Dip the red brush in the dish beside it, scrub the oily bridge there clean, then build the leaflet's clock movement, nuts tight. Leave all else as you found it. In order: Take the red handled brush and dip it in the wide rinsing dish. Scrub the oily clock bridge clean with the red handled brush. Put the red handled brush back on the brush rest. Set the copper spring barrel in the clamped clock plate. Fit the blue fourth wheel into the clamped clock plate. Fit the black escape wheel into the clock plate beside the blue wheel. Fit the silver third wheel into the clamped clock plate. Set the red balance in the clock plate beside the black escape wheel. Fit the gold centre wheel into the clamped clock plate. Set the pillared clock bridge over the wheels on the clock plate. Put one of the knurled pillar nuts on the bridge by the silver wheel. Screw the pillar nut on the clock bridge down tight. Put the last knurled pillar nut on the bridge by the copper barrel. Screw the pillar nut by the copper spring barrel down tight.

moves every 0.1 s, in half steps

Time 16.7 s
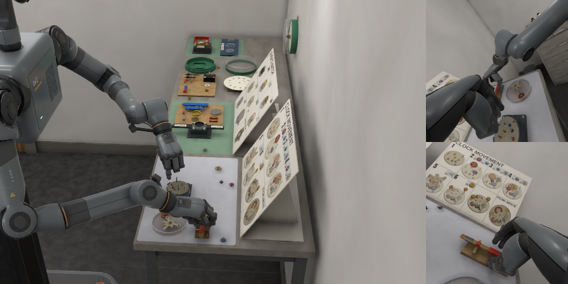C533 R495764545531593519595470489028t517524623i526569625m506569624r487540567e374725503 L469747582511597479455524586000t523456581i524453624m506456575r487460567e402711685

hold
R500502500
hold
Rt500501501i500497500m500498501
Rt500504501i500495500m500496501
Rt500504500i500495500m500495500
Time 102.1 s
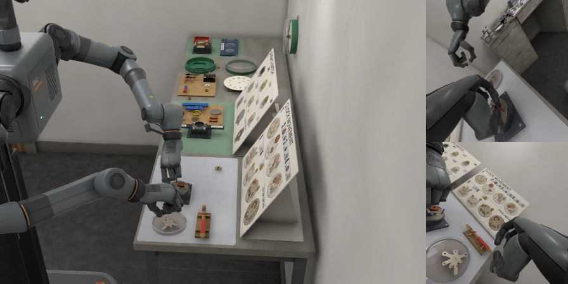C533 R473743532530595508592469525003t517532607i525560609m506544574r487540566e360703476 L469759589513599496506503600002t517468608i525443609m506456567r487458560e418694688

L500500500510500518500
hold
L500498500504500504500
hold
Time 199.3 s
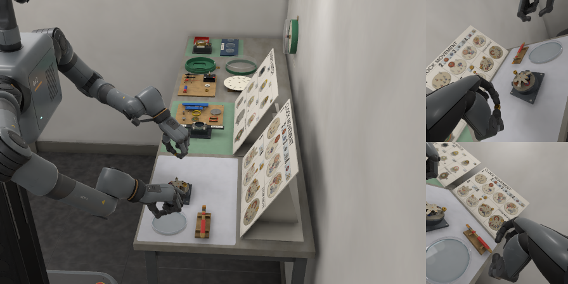C533 R474743532530595508592469524011t517527607i526566609m506543575r487540566e393650469 L473751611506600502416504554001t517468607i525444609m506455565r487459558e386718688

L498512399496516514500
L497516419497514508500
L497518446498512504500
L499512474
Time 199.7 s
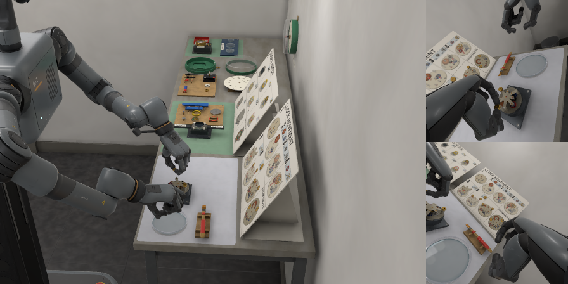C533 R474743532530595508592469524011t517527607i526566609m506543575r487540566e393650469 L473754595500600501422500562001t517468607i525444609m506455565r487459558e396720678

L499504493
hold
hold
hold
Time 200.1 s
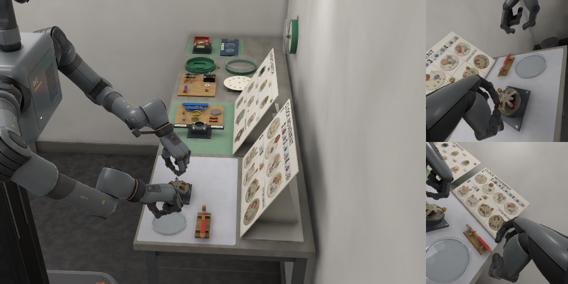C533 R474743532530595508592469524011t517527607i526566609m506543575r487540566e393650469 L472754595500600500422500562001t517468607i525444609m506455565r487459558e396720677

L504514499
L506526497
L503520497
hold
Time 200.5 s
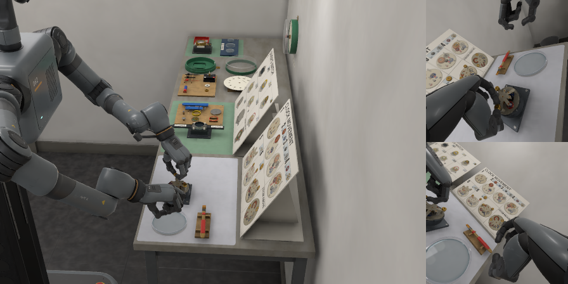C533 R474743532530595508592469524011t517527607i526566609m506543575r487540566e393650469 L473758594500600500422500562001t517468607i525444609m506455565r487459558e396721676

hold
hold
hold
hold
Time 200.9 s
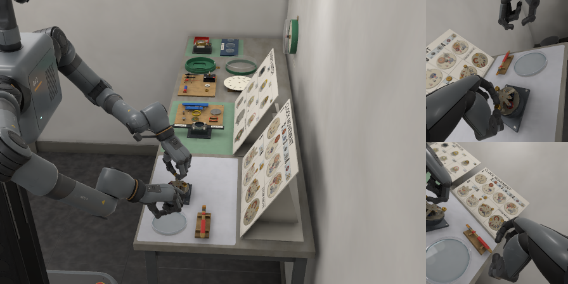C533 R474743532530595508592469524011t517527607i526566609m506543575r487540566e393650469 L473758594500600500422500562001t517468607i525444609m506455565r487459558e395721676

Lt502496498r500499499
hold
hold
L503502500
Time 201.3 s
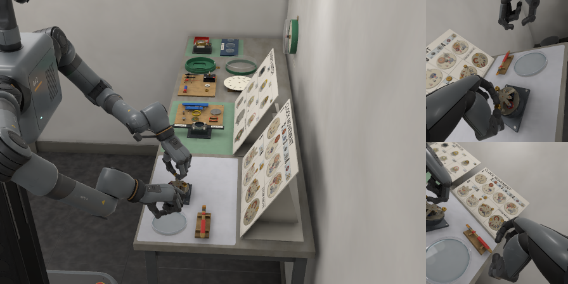C533 R474743532530595508592469524011t517527607i526566609m506543575r487540566e393650469 L473758594500600500422500562001t518468607i525444609m506455565r487458558e395721676

L504504499
L504504499
L503506497
L501506499
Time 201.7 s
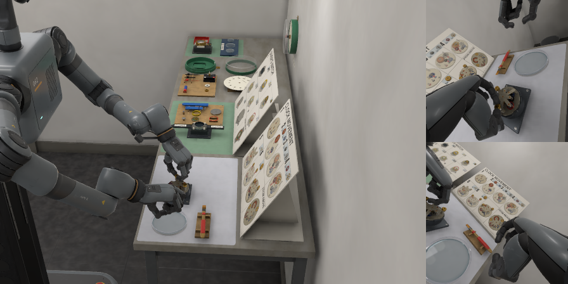C533 R474743532530595508592469524011t517527607i526566609m506543575r487540566e393650469 L474759594500600500422500562001t518468607i525444609m506455565r487458558e396721676

L499506501
L499504501
hold
hold
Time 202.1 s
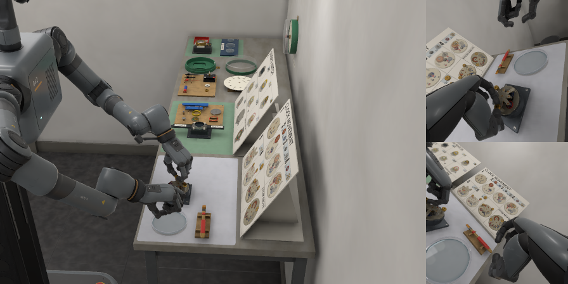C533 R474743532530595508592469524011t517527607i526566609m506543575r487540566e393650469 L474760594500600500422500562002t518468607i525444609m506455565r487458558e396721676

hold
hold
Lt501498500i500502499
L499498501500496500500t500501500i500501500
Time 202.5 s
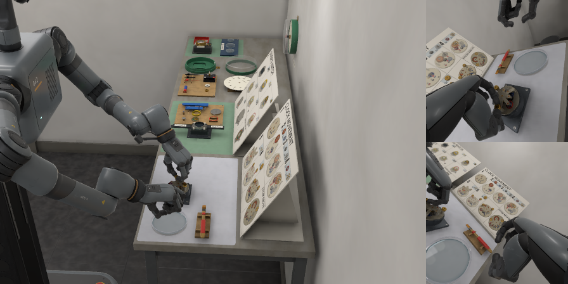C533 R474743532530595508592469524011t517527607i526566609m506543575r487540566e393650469 L474760594500600500422500562002t518469607i525444609m506455565r487458558e396721676

L497498503500492500500i500499500
L497498503499490501500t500502500i500498500
L497498503499482501500t500502499i500498499
L499500501500468500500t500503500i500498500
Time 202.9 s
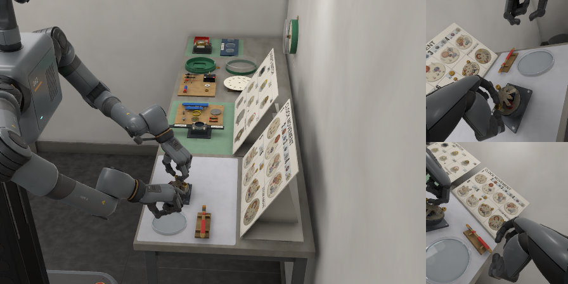C533 R474743532530595508592469524011t517527607i526566609m506543575r487540566e393650469 L474760595500600499415500552006t517471607i525441609m506455565r487458558e394722674

L499500501501442499500i500496499
L499500501500418500500t500501500
L496500501500406500500t500499500i500496500m500501504r500501503
L496500498501404499500m500500506r500501505e497514422
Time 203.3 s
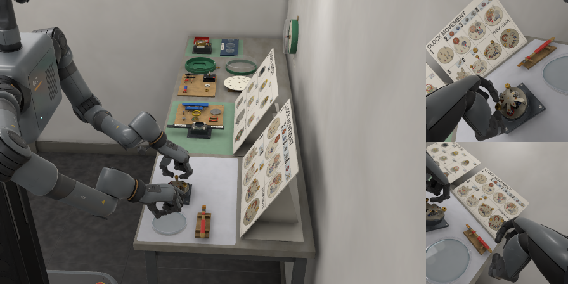C533 R473743532530595508592469524011t517527607i526566609m506543575r487540566e393650469 L473760595499600499400499494008t517471607i525437609m506456567r487458559e388729660

L496500498503404500500m500501507r500501505e540494448
L497498500501410499500m500500505r500501505e556484461
L499498501501444499500m500500504r500501504
L500500500r500501503
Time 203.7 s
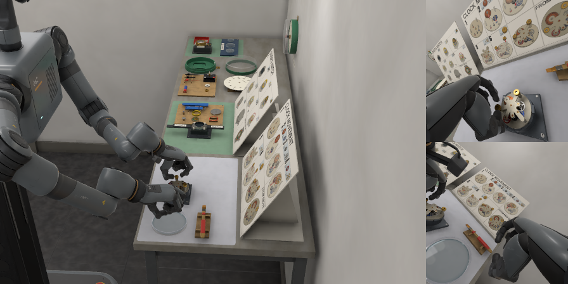C533 R474743532530595508592469524011t517527607i526566609m506543575r487540566e393649469 L472760595500600500416500446008t518471607i525436609m506456574r487460565e395728651

Lr500500502
L499498501500500500500
hold
hold
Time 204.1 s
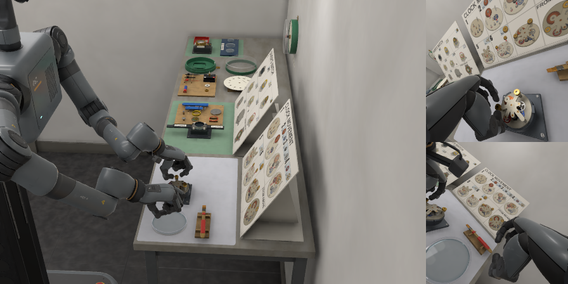C533 R474743532530595508592469524011t517527607i526566609m506543575r487540566e393649469 L472760595500600500416500445008t518471607i525436609m506456575r487460567e395728650

hold
L500500500500502500500t500496501i500505500
L499500501500504500500
L499500501500506500500t500496500i500505500
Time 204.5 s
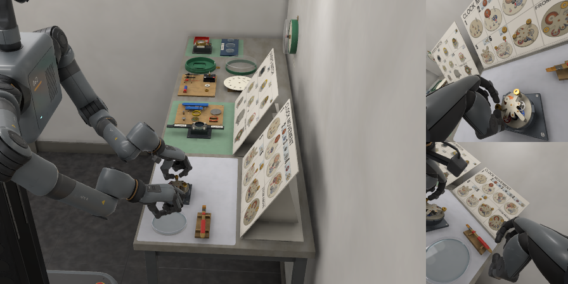C533 R474743532530595508592469524011t517527607i526566609m506543575r487540566e393649469 L472760595500600500415500447003t518468608i525441609m506456575r487460567e395728651

L499500501500510500500t499500500i500505500
L500500500500518500500t500503500i500505500
L501502501500528500500t500500499i500502499
L501502501500556500500t501496498i500504497m500500498r500500498e505488563
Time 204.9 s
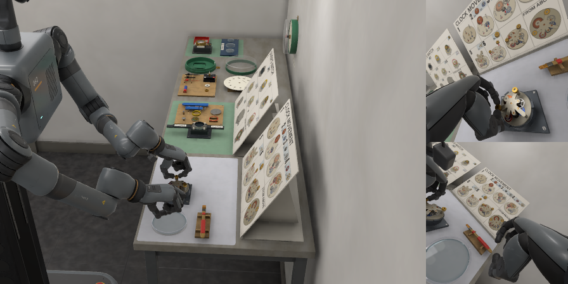C533 R474743532530595508592469524011t517527607i526566609m506543575r487540566e393649469 L473760595500600500407500463002t517469607i525443609m506456575r487460567e395727655

L501502499501582501500t501492496i499507495m500500497r500500497
L501500499499594501500t501492497
L501500499499596501500t501492497i499509495m500500497r500500497e516458590
L501498499500596500500m500500497r500500497
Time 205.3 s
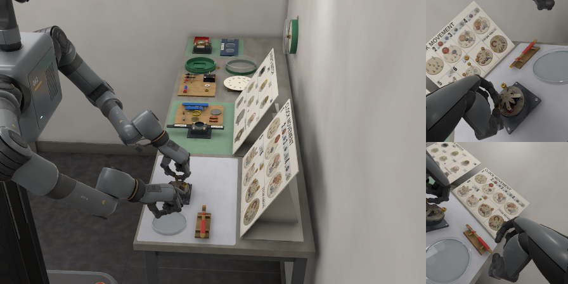C533 R474743532530595508592469524011t517527607i526566609m506543575r487540566e393649469 L473760595500600501405500531000t517466606i525444608m506456571r487460563e397721674

L501500499500596500500t501493498m500500497
L501500499499596501500m500500497r500500497
L501500499499596501500m500500497
L501500499499596501500
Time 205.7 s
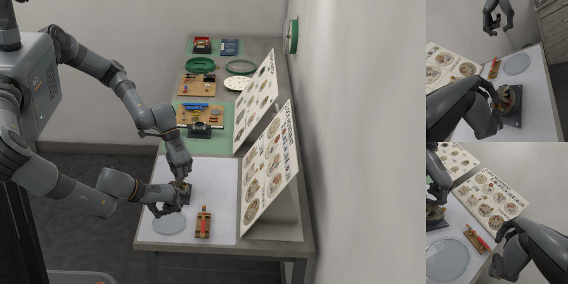C533 R474743532530595508592469524011t517527607i526566609m506543575r487540566e393649469 L474760594500600501450499586000t516466607i525444608m506456567r487459560e408707686

L500500500499596501500i499508496m500500497r500499498
L500500500499596501500
L500498500499596501500
L499498499499598501500i499509495m500499498r500499498
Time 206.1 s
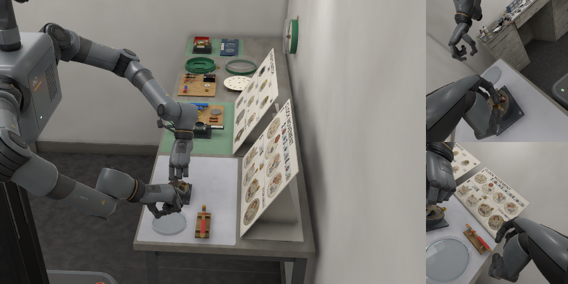C533 R473743532530595508592469524011t517527607i526566609m506543575r487540566e393649469 L474760593501600500519500598000t516466607i525444609m506456565r487458558e422694682

L499498499500598503500
L499498499500596503500
L499498499500596500500
L497498500500596500500
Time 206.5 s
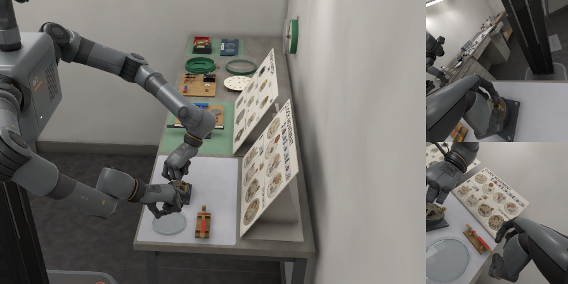C533 R474743532530595508592469524011t517527607i526566609m506543575r487540566e393649469 L473760592501600499579500562000t516466607i525444609m506455563r486458556e432691666

L497498500501598501500
L499496501501598501500
L497496503503596500500
L497496503501594499500e512478438
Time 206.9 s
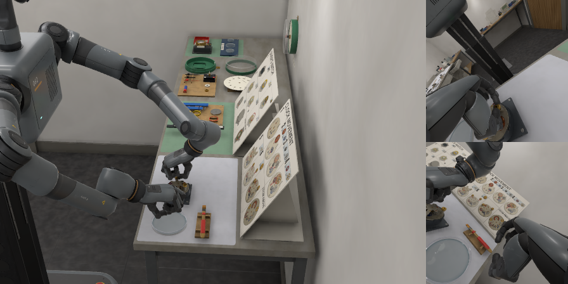C533 R474743532530595508592469524011t517527607i526566609m506543575r487540566e393649469 L472760592500600500600500493000t516466607i525444609m506455563r486458556e437688648

L497496503501594499500e515464451
L497496503500596500500t503493497r500499500e516456461
L498496504501588501500e513460475
L498496504501554501500
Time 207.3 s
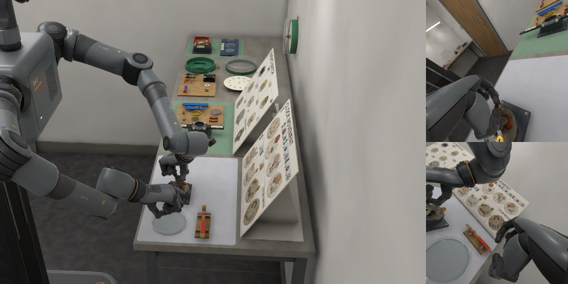C533 R474743532530595508592469524011t517527607i526566609m506543575r487540566e393649469 L471760593500600500574500433000t516466607i525444609m506455563r486457556e440680640

L500496503500518500500
L500498503500502500500t503494497i499507496
Lt503493497i499508495
hold
